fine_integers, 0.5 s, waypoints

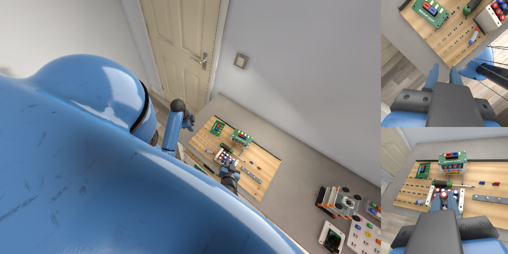R 357 -10 146, 77 27 -57, 32 -95 -3, 17. L 378 294 156, 20 -25 -95, -79 -61 0, 30. Base. Camera 79 43 874, 36 32 -88, 66 -75 0
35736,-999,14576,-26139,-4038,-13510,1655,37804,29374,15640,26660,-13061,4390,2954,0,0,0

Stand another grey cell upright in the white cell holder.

35487,-787,13603,-26104,-4537,-13614,0,37810,29387,15632,26659,-13059,4390,2954,-3,-13,-1
